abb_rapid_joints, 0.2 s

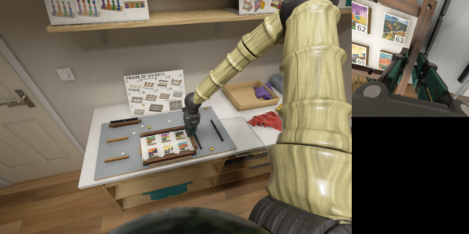R joints 128 37 12 115 106 33 58, 633 -353 953, 0 -1 -100, -18 -98 1, 19. Torso joints 800. Base. Head -24 44. Camera 126 -34 1652, 66 -29 -70, -41 -91 0
MoveAbsJ [128.3,36.8,11.8,115.0,106.3,33.5,58.1], vmax, fine, tool0;
g_MoveTo 19.5;
Set_torso [800.1];
Set_base [0.0,0.0,0.0];
Set_head [-23.9,44.2];

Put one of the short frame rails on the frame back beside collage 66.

MoveAbsJ [128.2,36.7,11.9,114.9,106.3,33.4,58.2], vmax, fine, tool0;
g_MoveTo 0.0;
Set_head [-23.8,44.2];
